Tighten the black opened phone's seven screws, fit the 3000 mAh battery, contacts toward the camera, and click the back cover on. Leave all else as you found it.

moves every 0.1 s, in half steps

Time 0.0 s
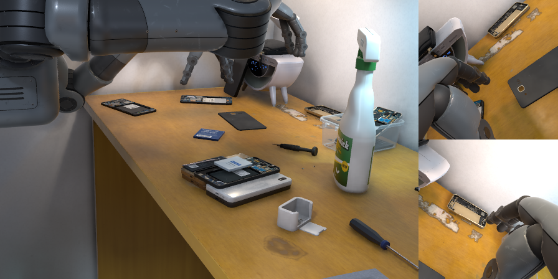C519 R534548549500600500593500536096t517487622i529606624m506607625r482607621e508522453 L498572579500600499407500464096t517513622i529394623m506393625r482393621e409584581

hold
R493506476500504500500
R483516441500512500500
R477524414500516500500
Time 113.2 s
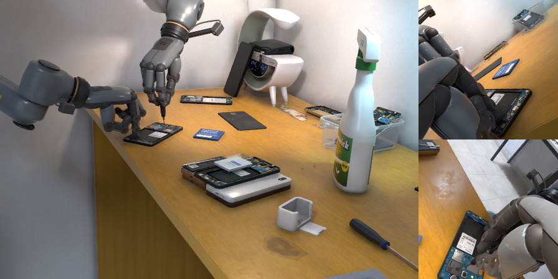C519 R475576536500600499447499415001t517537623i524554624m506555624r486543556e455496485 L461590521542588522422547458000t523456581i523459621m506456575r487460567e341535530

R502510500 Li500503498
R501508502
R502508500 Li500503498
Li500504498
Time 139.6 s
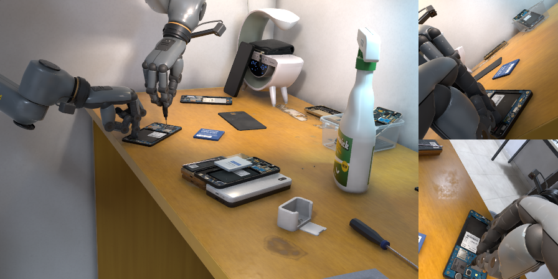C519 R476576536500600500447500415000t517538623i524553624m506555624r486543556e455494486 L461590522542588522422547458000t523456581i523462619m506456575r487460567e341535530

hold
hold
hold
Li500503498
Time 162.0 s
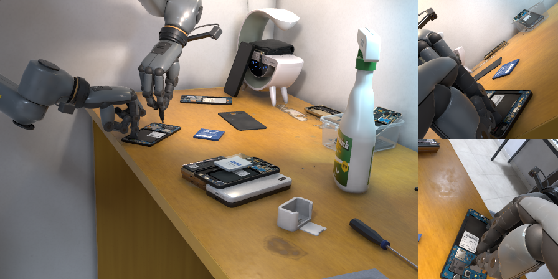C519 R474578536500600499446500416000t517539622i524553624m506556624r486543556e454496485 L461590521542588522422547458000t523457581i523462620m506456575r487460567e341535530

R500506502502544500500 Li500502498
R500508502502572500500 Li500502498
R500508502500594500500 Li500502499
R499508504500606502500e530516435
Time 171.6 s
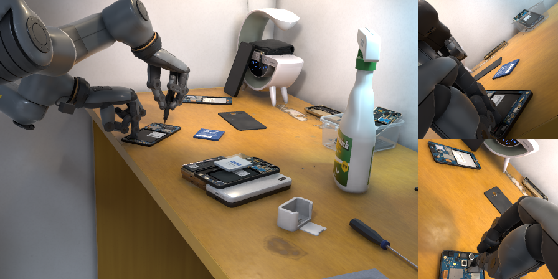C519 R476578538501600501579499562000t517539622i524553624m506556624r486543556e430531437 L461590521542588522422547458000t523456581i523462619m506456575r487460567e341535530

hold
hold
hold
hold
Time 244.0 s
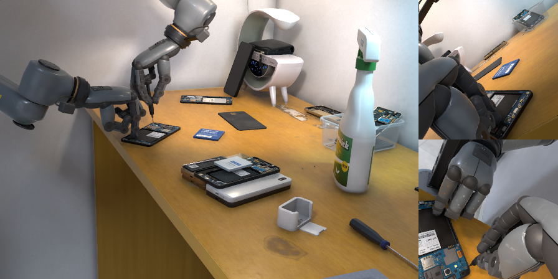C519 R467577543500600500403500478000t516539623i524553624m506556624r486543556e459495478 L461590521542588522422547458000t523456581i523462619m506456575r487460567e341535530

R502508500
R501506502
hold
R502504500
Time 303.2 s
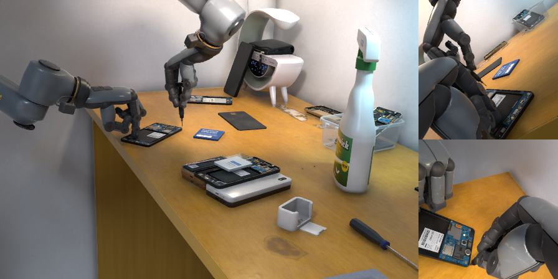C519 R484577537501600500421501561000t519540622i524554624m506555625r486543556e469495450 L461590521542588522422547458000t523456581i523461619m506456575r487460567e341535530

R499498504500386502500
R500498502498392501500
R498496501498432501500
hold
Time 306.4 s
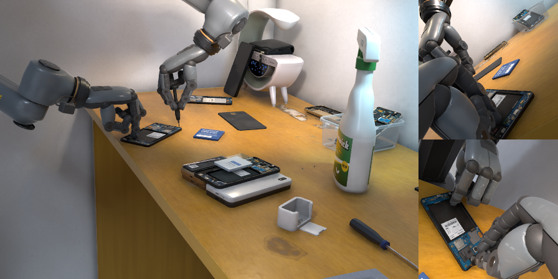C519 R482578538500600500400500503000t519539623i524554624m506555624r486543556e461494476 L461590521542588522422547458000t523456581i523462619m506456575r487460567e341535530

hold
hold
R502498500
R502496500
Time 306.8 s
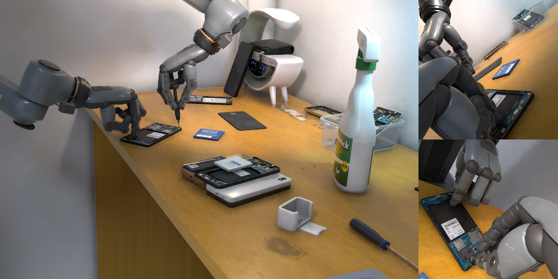C519 R482578538500600500400500503000t519539623i524554624m506555624r486543556e462494476 L461590521542588522422547458000t523456581i523462619m506456575r487460567e341535530

R500496500
hold
R500502500
R500506500
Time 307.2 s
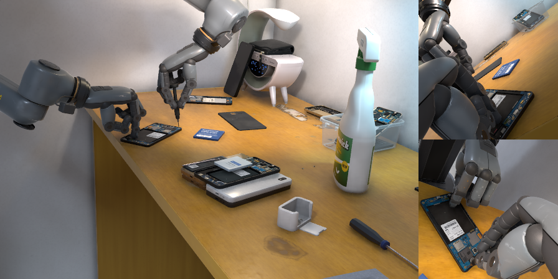C519 R482577537500600500400500503000t519539623i524554624m506555624r486543556e462494475 L461590521542588522422547458000t523456581i523462619m506456575r487460567e341535530

R501508502t500515494
R501506502
Rt500516494i500493497m500488494
Rt500517493i499492497
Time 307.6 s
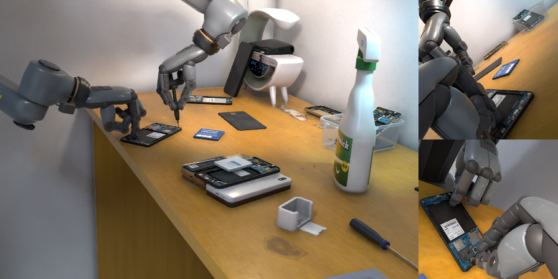C519 R482578538500600500400500503000t519539623i524553624m506555624r486543556e462494475 L461590521542588522422547458000t523456581i523462619m506456575r487460567e341535530

Rt500519492m500487493
Rt500516494i500493497m500489494
Rt500515494i500494497
Rt500516494i500493497m500488494
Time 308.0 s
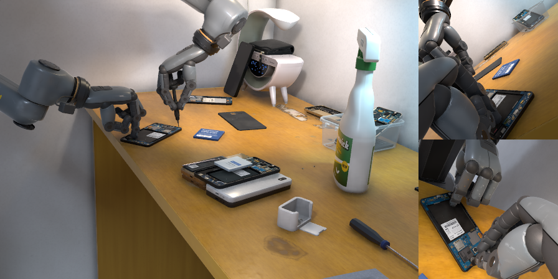C519 R482578538500600500400500503000t519539622i524554624m506555624r486543556e462494475 L461590521542588522422547458000t523456581i523462619m506456575r487460567e341535530

Rt500519492i499492497m500487493
Rt500515494i500494497m500489494
hold
hold
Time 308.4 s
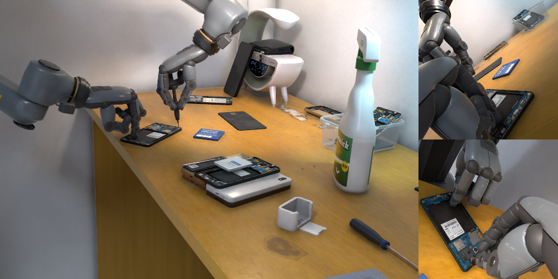C519 R482578538500600500400500503000t519539622i524554624m506555624r486543556e462494475 L461590521542588522422547458000t523456581i523462619m506456575r487460567e341535530

Ri500493498
hold
hold
R502498500t500516494m500488494
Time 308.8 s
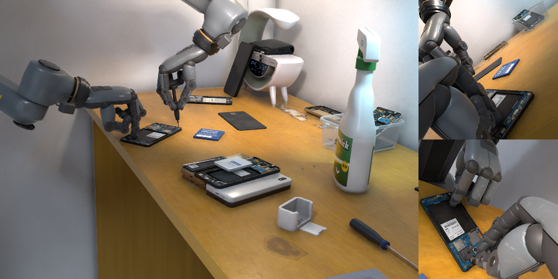C519 R482578537500600500400500503000t519539622i524554624m506555624r486543556e462494475 L461590521542588522422547458000t523456581i523462619m506456575r487460567e341535530

R502494500
hold
R502500499
R500504498
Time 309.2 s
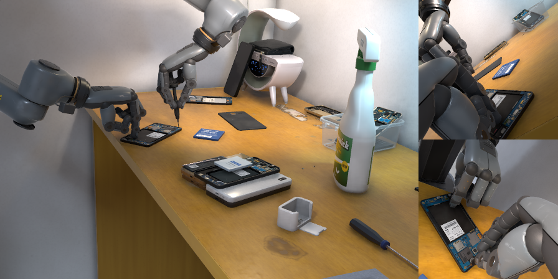C519 R482577537500600500400500503000t519539623i524554624m506555624r486543556e462494474 L461590521542588522422547458000t523456581i523462619m506456575r487460567e341535530

R502506500
R501506502
R501506502
Rt500514494m500489494
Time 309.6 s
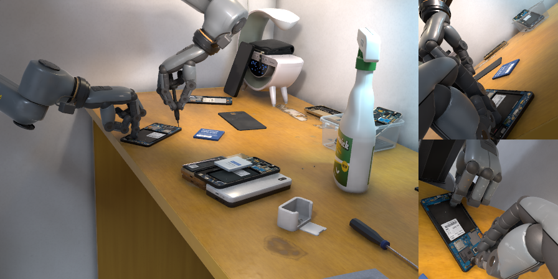C519 R482578537500600500400500503000t519539623i524554624m506555624r486543556e462495475 L461590521542588522422547458000t523456581i523462619m506456575r487460567e341535530

Rt500516494m500488494 Li500503499
Rt500518492i499491496m500487493
Rt501521491i499490496m500486492
Rt501522490m500485491 Li500502499
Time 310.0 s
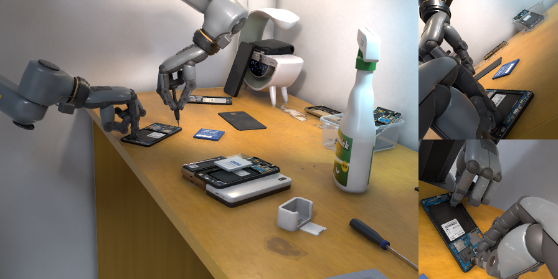C519 R482578537500600500400500503000t519539622i524554624m506555624r486543556e462495475 L461590521542588522422547458000t523457581i523461620m506456575r487460567e341535530

Rm500485492
Li500502499
hold
Li500501499
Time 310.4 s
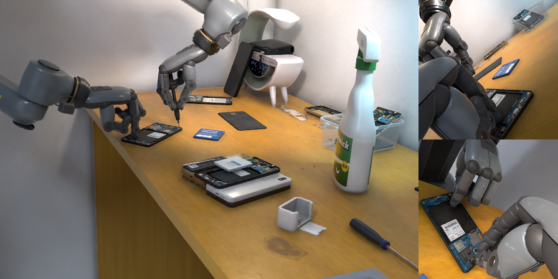C519 R482578537500600500400500503000t519540622i524554624m506555624r486543556e462495475 L461590521542588522422547458000t523457581i523461620m506456575r487460567e341535530

hold
hold
hold
R502504500500530500500e519500463 L499512504
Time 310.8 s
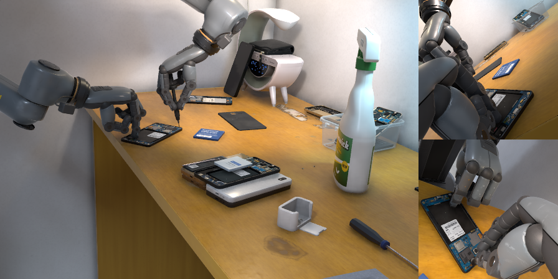C519 R482578538500600500400500505000t519540622i524554624m506555624r486543556e462495475 L461590521542588522422547458000t523456581i523460620m506456575r487460567e341535530

R501506502500564500500
R504506501500590502500 L500514502i500502499
R504506501501604502500 L500514502
R506506499502606500500e518502383 Li500503499
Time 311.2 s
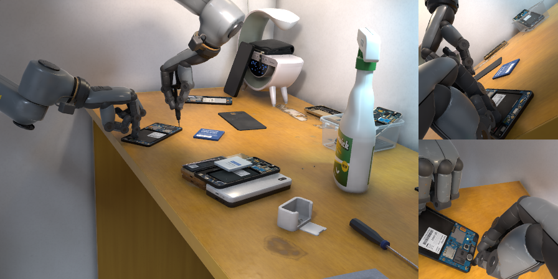C519 R482578538501600499419501559000t519540622i524554624m506555624r486543556e467496455 L461590522542588522422547458000t524456581i523460620m506456575r487460567e341535530

R506506499502602500500
R506508499501594502500
R504508501501582502500
R502508500501576502500e487518452
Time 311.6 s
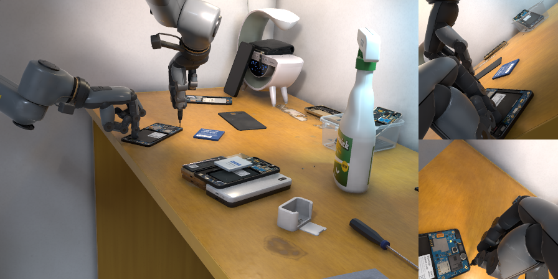C519 R483578538500600499474501597000t519540622i524554624m506555624r486543556e469494438 L461590521542588522422547458000t523456581i523460620m506456575r487460567e341535530

R500508500502576500500e471544456
R500506498502578500500e455564463
R500508498500580500500 Li500502499
R502508499500592502500
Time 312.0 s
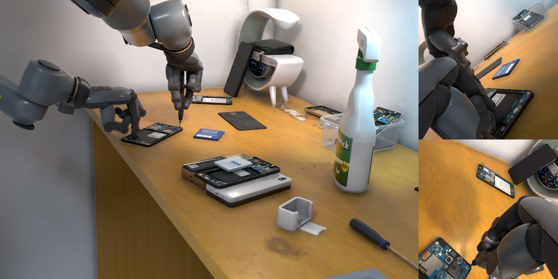C519 R484578538500600500538500593000t519540622i524554624m506556624r486543556e461506431 L461590521542588522422547458000t523456581i523460620m506456575r487460567e341535530

R505508497500606502500
R503508497500614500500 Li500501499
R503508497500616500500e432566562
R501508496500616500500e442548579
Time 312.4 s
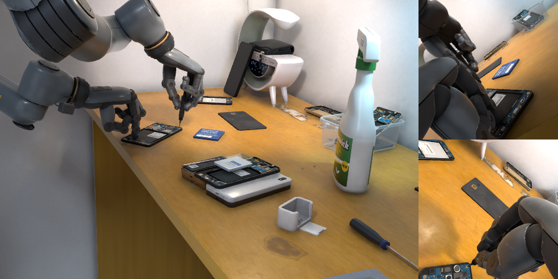C519 R484578538500600501589500545000t519540622i524554624m506555624r486543556e446522438 L461590521542588522422547458000t523456581i523460620m506456575r487460567e341535530

R499508496498614500500e446536596
R497508495498614501500e448522607
R495508495498616501500t500520491i499489495e454504614 Li500502499
R495508497498616501500e462488618
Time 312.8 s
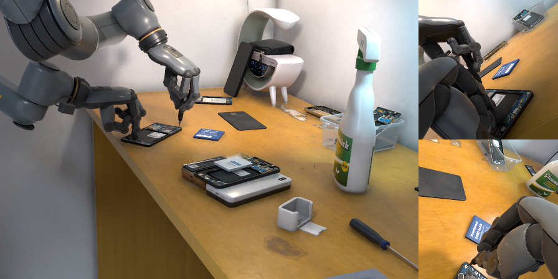C519 R484578537500600501589500454000t519540622i524553624m506555624r486543556e435527459 L461590521542588522422547458000t524456581i523460620m506456575r487460567e341535530

R497508497498614501500e470470618
R496508499498614501500e478454616 Li500503499
R494508499498612501500e495438608
R494508499498576501500e504450569
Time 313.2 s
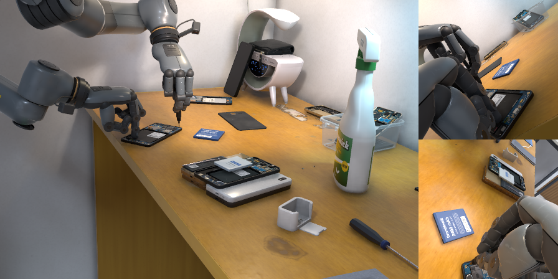C519 R484578536500600501536501407000t517539622i524552623m506557625r486543556e431518483 L461590521542588522422547458000t523456581i523461620m506456575r487460567e341535530

R496508499498532501500t503522491i499493497m500483490 Li500503498
hold
hold
hold
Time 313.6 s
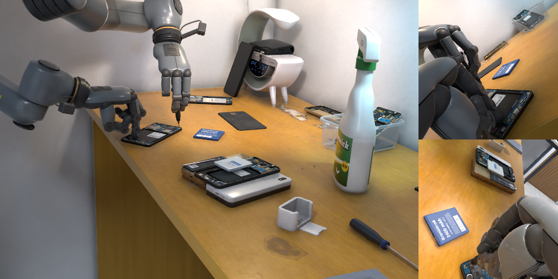C519 R483578536500600500523500403000t516539622i524551623m506557625r486543556e432515486 L461590521542588522422547458000t523456581i523461620m506456575r487460567e341535530

Rt505522491i500494498m500482490
hold
hold
R502496500 Li500504498
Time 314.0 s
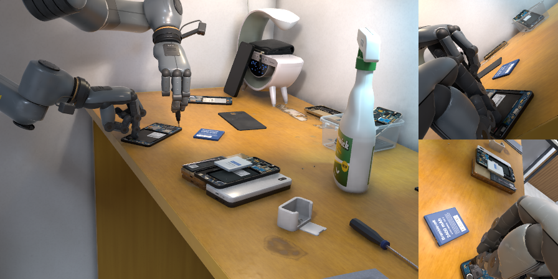C519 R483578536500600500523500403000t517539622i524551623m506557625r486543556e432515486 L461590521542588522423547458000t523456581i523461620m506456575r487460567e341535530

R502486500500496500500
R502486500500478500500t504519492i500494497m500484491
R502492500500452500500t501514495i500495498m500487493
R504498499500422500500
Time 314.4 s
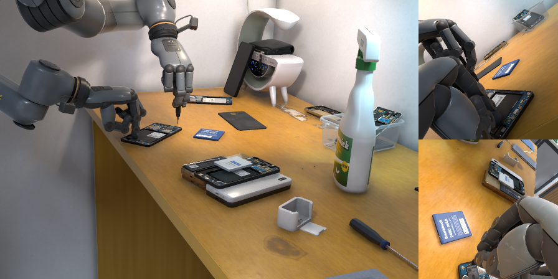C519 R483575536500600500546500411000t520539623i524554624m506555624r486543556e432519481 L461590521542588522422547458000t523456581i523461620m506456575r487460567e341535530

R504498501500400500500t499517493i499491496m500490495
R504500499500390500500t499520491i499489495m500489494e527536387
R502500499500386500500t500522490i499488495m500487494
R502500499500386500500i499489495m500487493
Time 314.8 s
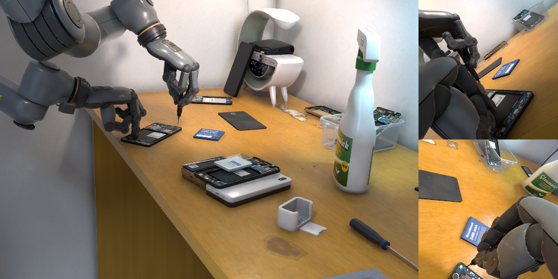C519 R484575536500600500593500463000t520540622i524553624m506555624r486543556e436527458 L461590521542588522422547458000t523456581i523461619m506456575r487460567e341535530

R500498498500388500500e546488384
R500498498500388500500
R500498498502386500500e555456398
R500498498502386500500
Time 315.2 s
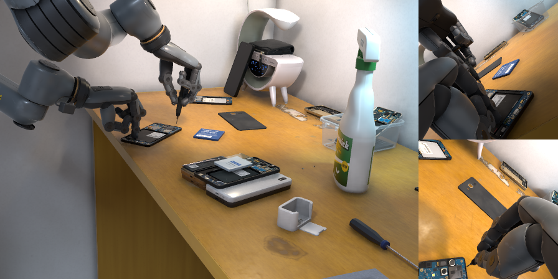C519 R483575535500600499584500554000t520540622i524554624m506555624r486543556e447522436 L461590521542588522422547458000t523456581i523461619m506456575r487460567e341535530

R499498496502388500500
R499498496502390500500e570412455
R499498496501394502500
R501498494501406502500
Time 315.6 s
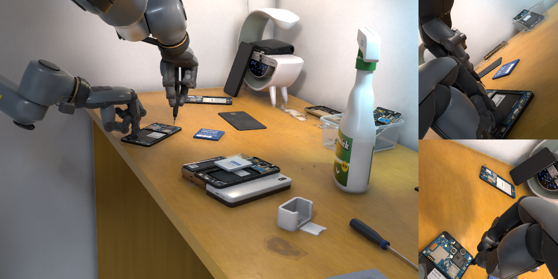C519 R481575534501600499520501598000t520540622i524554624m506555624r486543556e461504426 L461590521542588522422547458000t523456581i523461619m506456575r487460567e341535530

R503498495501418502500
R505498497500424502500
R505498497500426500500
R502498499500424500500
